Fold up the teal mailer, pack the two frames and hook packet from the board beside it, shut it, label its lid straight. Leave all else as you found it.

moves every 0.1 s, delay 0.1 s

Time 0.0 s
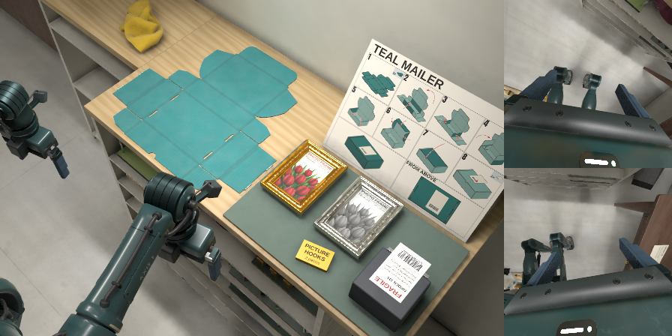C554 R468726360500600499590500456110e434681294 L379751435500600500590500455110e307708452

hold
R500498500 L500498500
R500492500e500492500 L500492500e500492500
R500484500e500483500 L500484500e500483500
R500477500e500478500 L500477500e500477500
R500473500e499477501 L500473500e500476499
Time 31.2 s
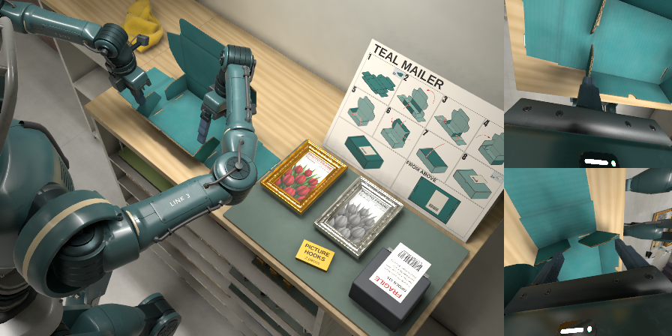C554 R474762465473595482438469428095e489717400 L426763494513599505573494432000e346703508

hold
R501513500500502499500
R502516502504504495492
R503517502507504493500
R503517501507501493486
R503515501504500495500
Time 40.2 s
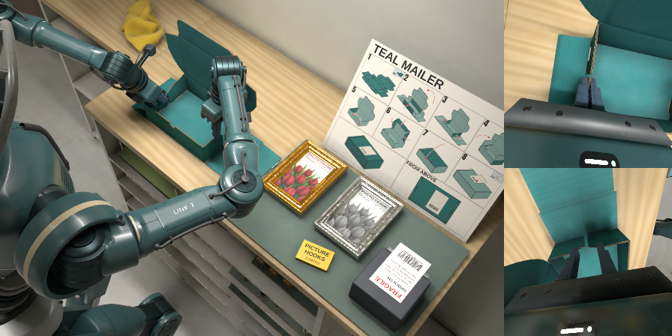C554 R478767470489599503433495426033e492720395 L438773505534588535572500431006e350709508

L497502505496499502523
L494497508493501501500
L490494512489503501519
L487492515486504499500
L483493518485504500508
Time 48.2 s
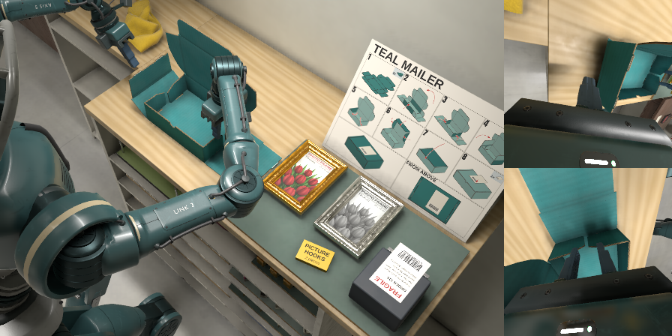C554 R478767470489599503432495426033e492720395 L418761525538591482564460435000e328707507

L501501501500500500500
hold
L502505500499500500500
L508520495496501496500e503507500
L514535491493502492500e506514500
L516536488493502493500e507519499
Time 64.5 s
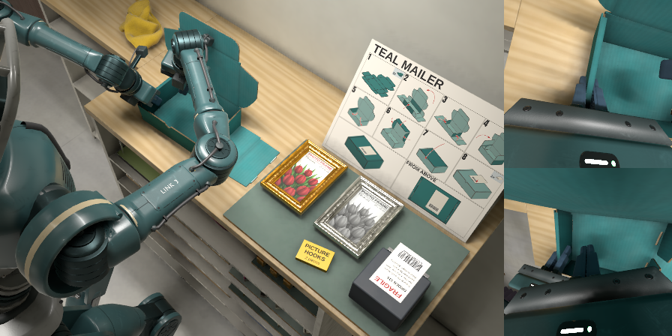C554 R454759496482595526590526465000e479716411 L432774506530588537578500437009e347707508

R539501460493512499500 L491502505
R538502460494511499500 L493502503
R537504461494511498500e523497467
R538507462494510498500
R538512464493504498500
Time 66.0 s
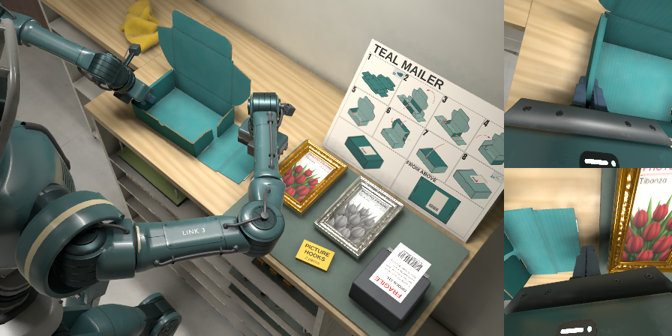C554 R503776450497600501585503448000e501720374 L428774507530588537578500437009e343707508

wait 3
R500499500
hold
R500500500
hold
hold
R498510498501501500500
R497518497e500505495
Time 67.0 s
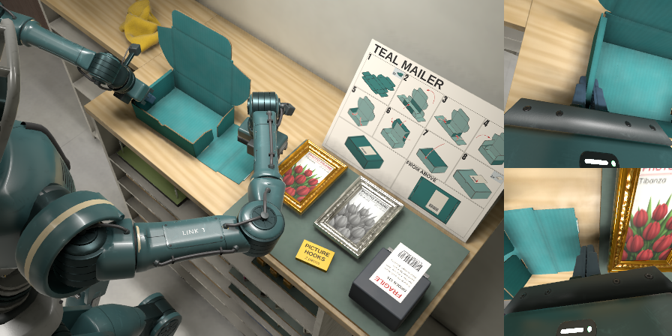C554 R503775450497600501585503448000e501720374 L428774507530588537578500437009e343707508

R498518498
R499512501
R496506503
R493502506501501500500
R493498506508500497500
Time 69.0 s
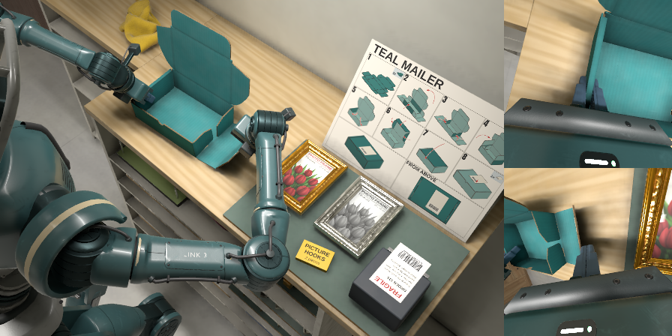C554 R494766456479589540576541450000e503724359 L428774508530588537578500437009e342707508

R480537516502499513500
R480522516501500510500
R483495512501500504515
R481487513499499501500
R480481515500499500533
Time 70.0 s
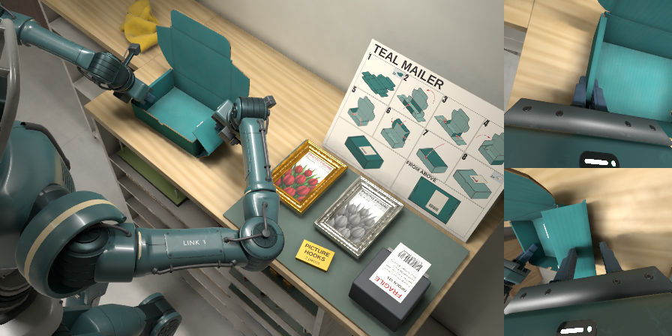C554 R479765468471586542572549451048e501726370 L428774508529588538578501437009e342707508

R494500506501500499500
hold
hold
hold
R486499506504499497500
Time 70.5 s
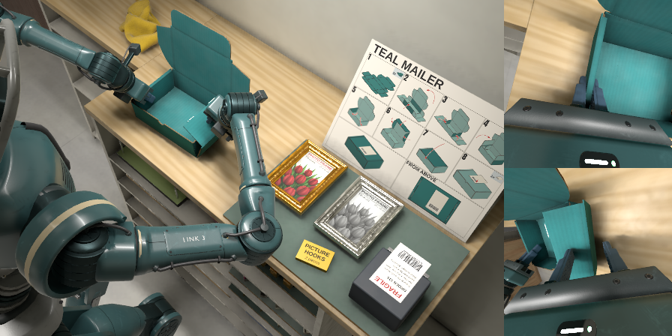C554 R476765471472586544573548452055e500726373 L428774508530588537578500437009e342707508

R474498511508499494497
R475502511509499492500e498503502
R486508508509500490495e499503500
R493512504505502488500
R498513501499504487495 L500502500499500500523
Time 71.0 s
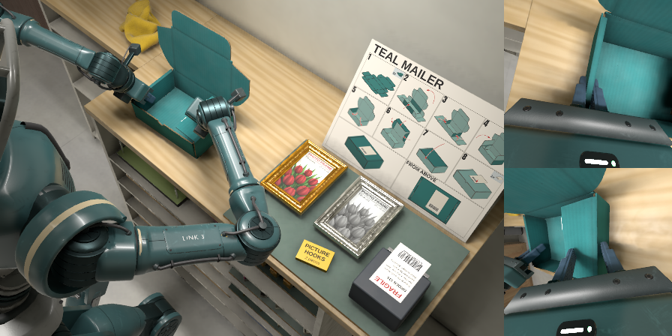C554 R467767475486582556580542458047e499728374 L428774508530588537577500437009e342707508

R500513500496504489500
R500515500495504493491 L500499500
R501513499494504494500 L499481500493501501500
R502512498493504493500 L498465500486502503471
R503510498493505492500 L499465500485502503500
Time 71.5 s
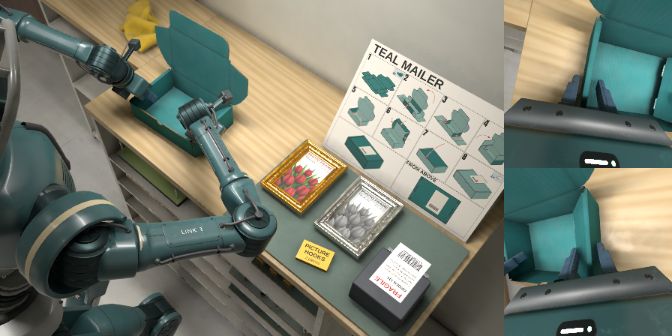C554 R467771475502586550582527450034e498728378 L427770507529591530577496436032e341706508

R503509498493505492496 L502475499488503502500
R503507497494505492500 L509486497492506501500
R502506497495505492500 L517492496494509500500
R501504496496504492500 L526495494494513499500
R501504496495504491500 L533496492493515498500
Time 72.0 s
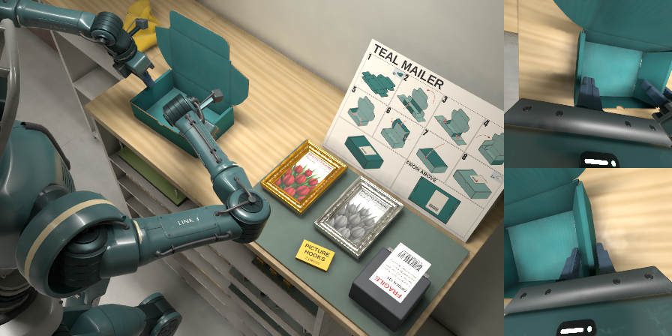C554 R468775474519589541580510441031e495727385 L432759506529595510569486429000e341701508

R501503495493506489500 L536496489492517498500
R501502495492508488470 L537497487492517498500
R501502496494506491500 L539500481495514499500
R503502498 L543503474499511500500
R505503496499500500500 L546505470500510501500e550501486
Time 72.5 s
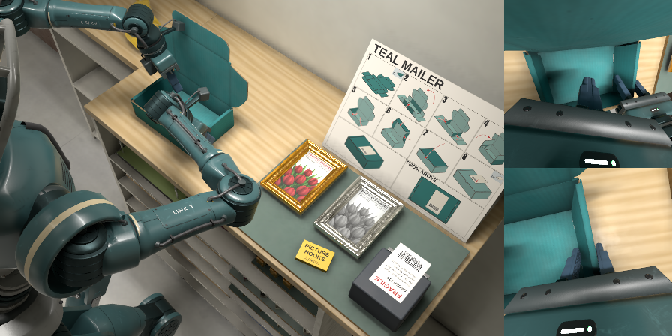C554 R467775472537588531575492434027e491726394 L453758498532594489546475415000e358703507

R506505496500498502500 L545506469500509501500e548499483
R504505498500498502500e505499492 L543506470501508500500
R502503498500497502500 L539505471501507500500
R500503499500497502500 L525503482501505500500
R500503499500498502500 L510503493
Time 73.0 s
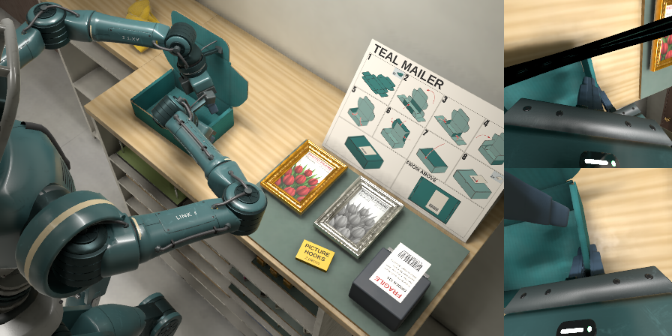C554 R469775471531588537577500437009e494726389 L475761482528595485533476409000e384704497

R499503500
L501501500
hold
L500500500
hold
L499504500500501500500
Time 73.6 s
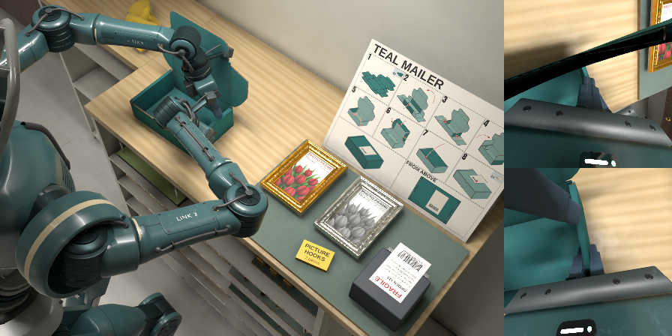C554 R469775471530588537578500437009e494726388 L477761481528595486532477408000e387704495

L499508499
L500510498
L501509499
L501510499
L501513499
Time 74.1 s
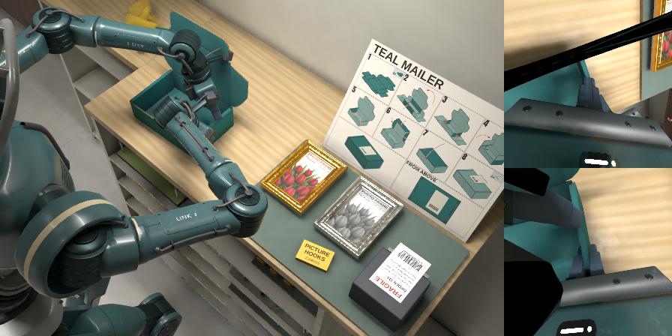C554 R469775471530588537578500437009e494726388 L476763481529595486531477408000e387706495

L501514499
hold
hold
R499503500499499501509 L501515499
L501516499
R499503500500499501509 L501515499
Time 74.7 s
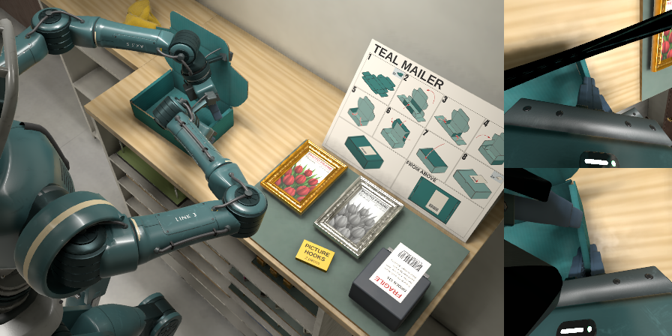C554 R469775471529588537578500437010e494726388 L476764481529595485531476408000e386706495

hold
hold
hold
hold
R499501501499499501520 L500497499
R499498501 L495483501500499501500
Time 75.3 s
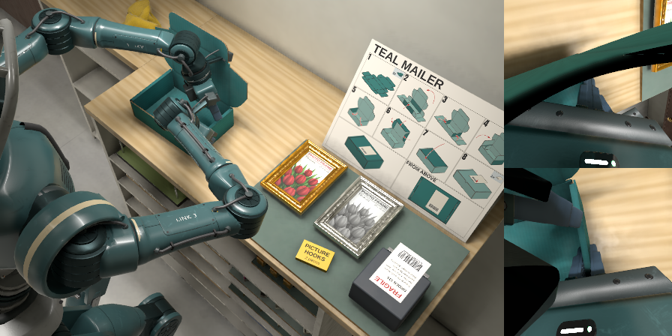C554 R469776471529588538578501438014e494727387 L476764481529595485531476408000e386706495

R499477499497501504500 L481476511499492500500
R497458496495502508500 L463480523498485500500
R498459495495502508500 L455486530497482500500
R502471494495503507516 L454488530497482500500
R508483490497509506500 L453489528498483501500
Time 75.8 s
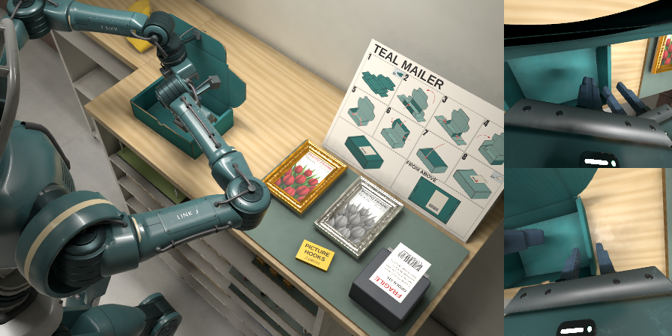C554 R468762469521593531577504436034e496721389 L460755491531594489550473418000e372701503

R513491487498517505500e505494493 L452492525499485502500
R518498483499521505500 L451495524500486502500
R521501481499523506500 L449496523501486503500
R522502478499524506500 L448496523502487503500
R523501479499524506500 L449496522502487503500
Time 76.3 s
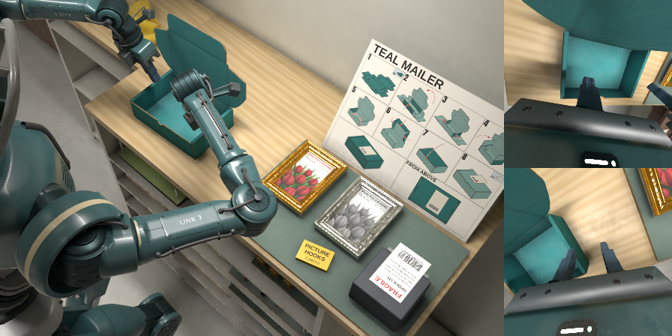C554 R477758461519596521550509414046e498719384 L434751503531595497572475435000e345698508

R522502479499524506500 L450497522501488503500
R522502479498524506500 L454497520501489503500
R522501479498524505500 L470498513501492502500
R522501479499524505500 L488499505
R523502478499524506500e505499481 L498500501
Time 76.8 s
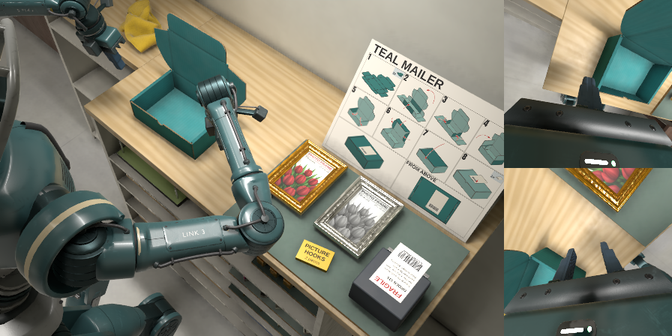C554 R489759450516598511506510401046e501721375 L412749513527596505583479449000e323698506

R523502479499523506500e505497481 L500500500500500501500
R522501480499523505500
R522501479499524505500
R522501478499524506500
R522502479499524506500
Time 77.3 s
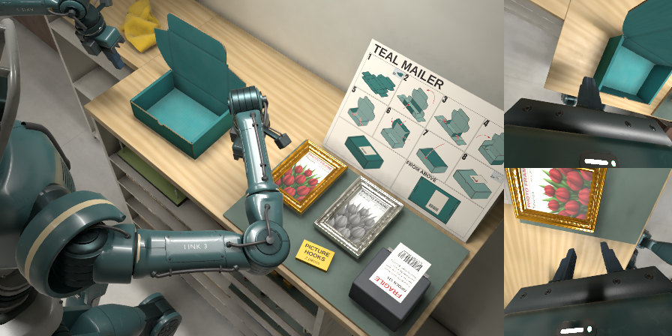C554 R501759438508600503462506408046e503721365 L412749513526596505584480449000e323698505

R521502480499522506500
R519501482499520505500
R512501488499513503500
R506500495499506501500
hold
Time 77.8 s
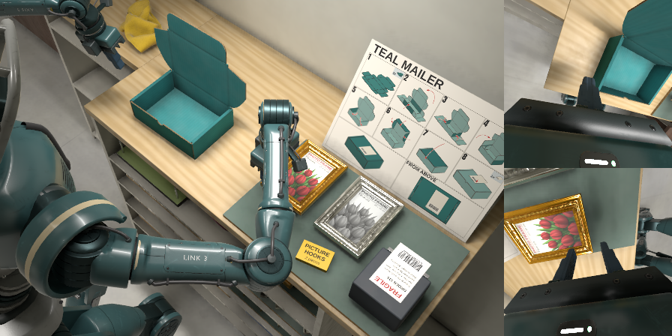C554 R510760430500600500433500426046e504721357 L412749513526596505584480449000e323698505

R500500500
R500500500500500500500
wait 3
L499499500
hold
hold
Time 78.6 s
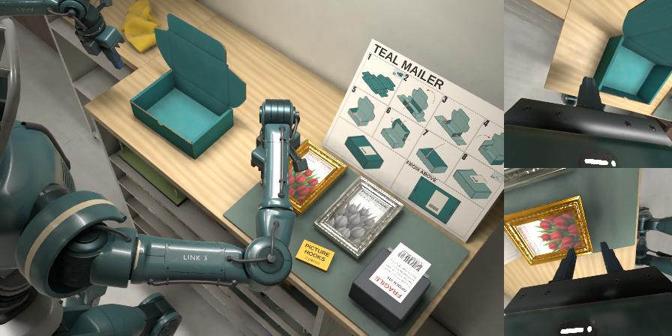C554 R510760430500600500433500426046e504721357 L412749513526596505584480449000e323698505

hold
R510515495
R518528490
R516526491
R507516496
R502515499
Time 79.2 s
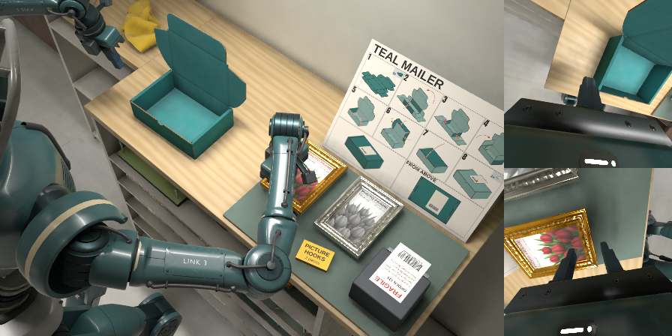C554 R516768427499600500433500426046e503723354 L412749513526596505584480449000e323698505

R501518500
R500514500
hold
hold
R500502500500500500493
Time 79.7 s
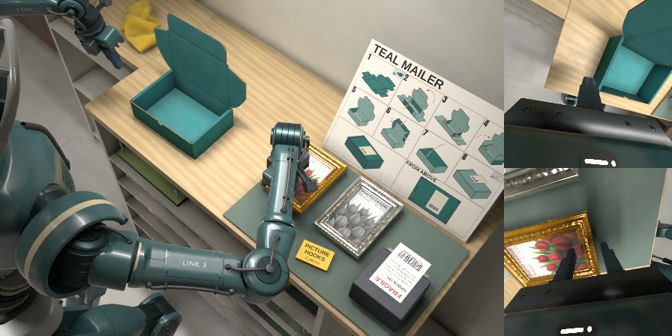C554 R516774427500600500433500426046e503726353 L412749513526596505584480449000e323698505

hold
R499502500499500500493
R499502500499500500493
hold
R500502499500500501493
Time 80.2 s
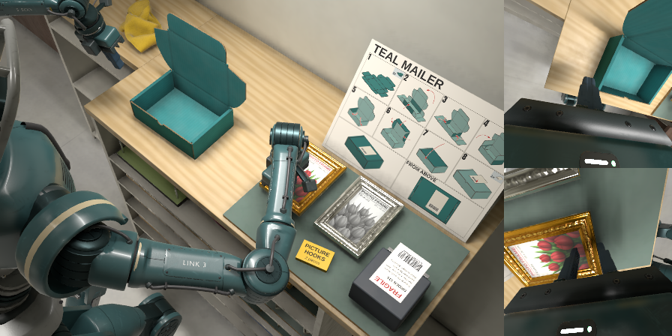C554 R516774427501600501433501426033e503726353 L412749513526596505584480449000e323698505

hold
R500502500499500500493
hold
R500502500500500500493
hold
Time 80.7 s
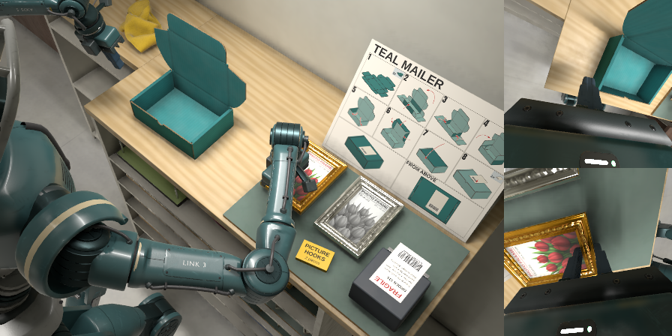C554 R516774427500600500433501426024e503726353 L412749513526596505584480449000e323698505

hold
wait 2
R499489499
R498477497500499500500e503489497
R494473492500493500500e504485493
R489478485500485500500e502489485
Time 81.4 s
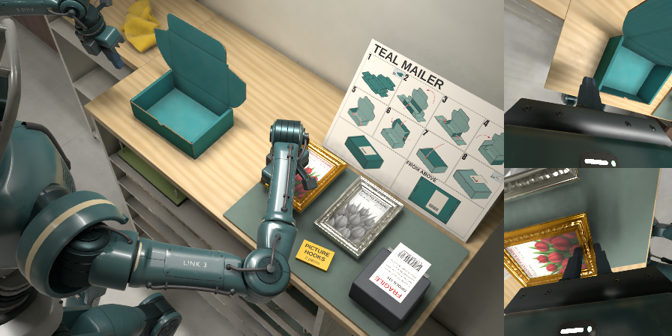C554 R516770426500600500433500426024e503724353 L412749513526596505584480449000e323698505

R486484480500479500500 L500500499
R484486477500477500500
R482487476500477500500
R482487478501477500500
R485490486500479500500
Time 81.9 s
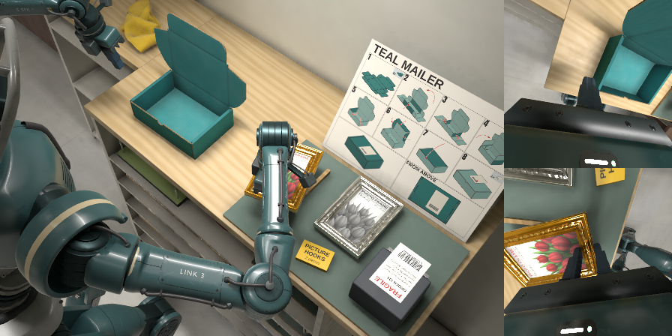C554 R508761415500600500465500407024e503719342 L412749512526596505584480449000e323698505

R488492495500481500500
R490494503500481500500
R491496509500480500500
R491498516501479500500
R491499522501477500500
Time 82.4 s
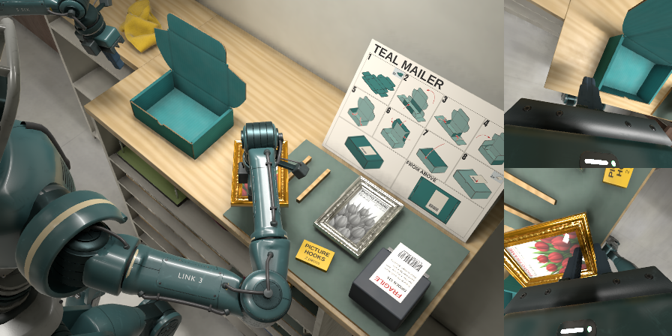C554 R501757413500600500502500400024e503718340 L412749512526596505584480449000e323698505

R491499524501476500500
R490499526500476500500
R489499527500478500500
R486499530501480500500e501497529
R481499537501483500500e500491536
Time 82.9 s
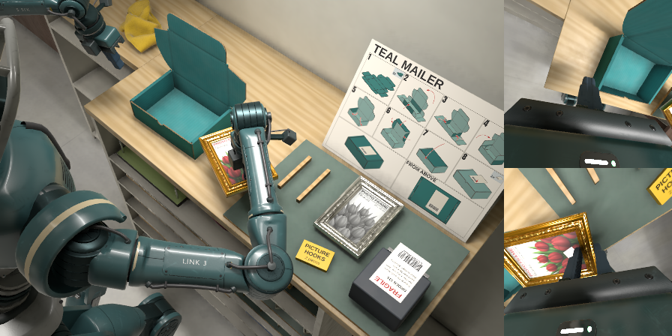C554 R495757428500600500547500412024e504719357 L412749512526596505584480449000e323698505

R476499543501487500500e497491544
R473499546501489500500
R472500546501489500500
R472500545501489501500
R471501546501489501500
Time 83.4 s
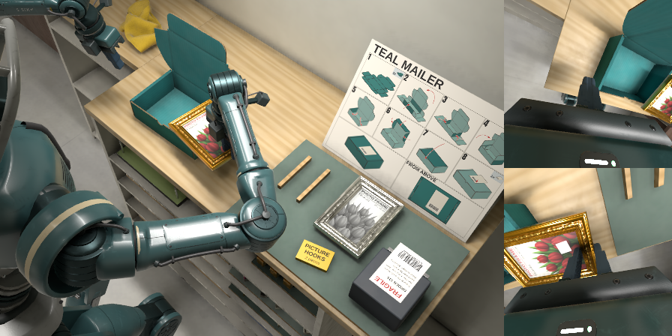C554 R483757448501600500566500425024e501717377 L412749512526596505584480449000e323698505

R472502545501492500500
R471502545501494500500
R472503543501496500500
R475504539e474493535
R484502525501499500500
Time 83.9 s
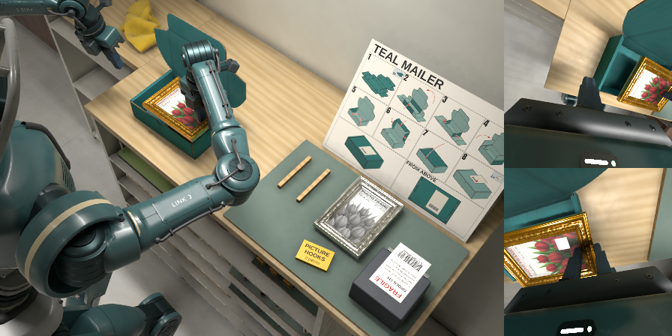C554 R468758472500600500576500435024e488716401 L412749512526596505584480449000e323698505

R493500511
hold
hold
hold
R502516502500500501500
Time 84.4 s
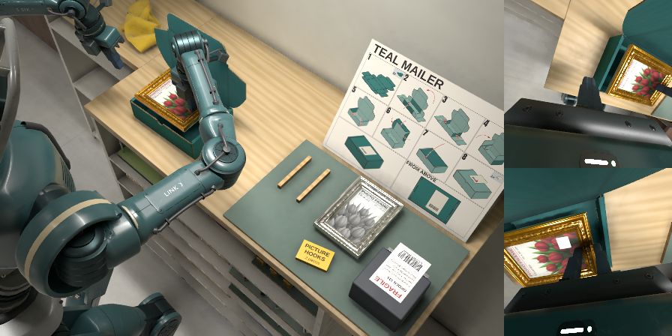C554 R463759479501600500576500436024e483715408 L412749512526596505584480449000e323698505

R504533504
R504540503
R502535500
R502527499
R502518499500500500510
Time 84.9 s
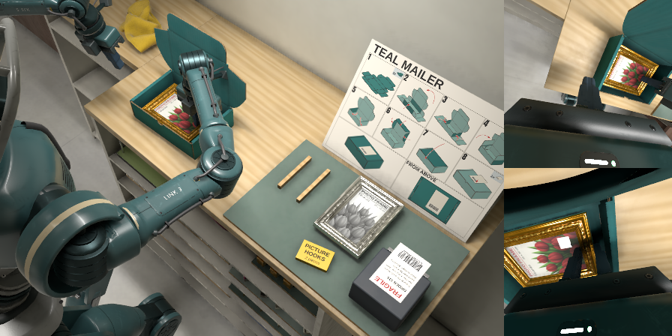C554 R465776480500600500576500436024e482722407 L412749512526596505584480449000e323698505

R501509499500500500506
R500503499
hold
hold
hold
R500487500
